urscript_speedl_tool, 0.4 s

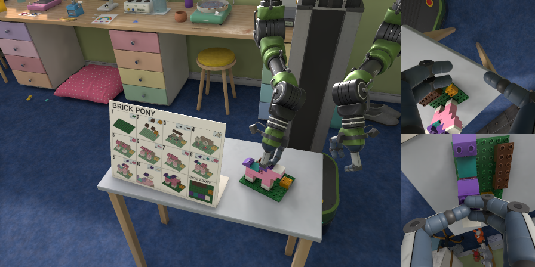R 190 724 686, 0 100 -1, 61 0 80, 0, tips 0 -6 128, 12 4 130, -12 5 130. L 416 719 673, 0 100 0, 13 0 -99, 43, tips 0 30 130, 12 -29 131, -12 -30 130. Base. Camera 848, -3 65 76, 100 5 0

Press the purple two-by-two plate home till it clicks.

speedl(in_tool([0.002, 0.005, 0.015, 0.01, 0.01, 0.00]), a=5) # right
rq_move(255) # right
set_thumb([0.000, 0.011, -0.010]) # right
set_index([0.000, -0.009, -0.004]) # right
set_middle([0.000, -0.009, -0.004]) # right
speedl(in_tool([0.001, -0.001, -0.001, 0.00, 0.00, 0.00]), a=5) # left
rq_move(168) # left
set_thumb([0.000, 0.000, 0.000]) # left
set_index([0.000, 0.000, 0.000]) # left
set_middle([0.000, 0.000, 0.000]) # left
set_base([0.000, 0.000, 0.000])
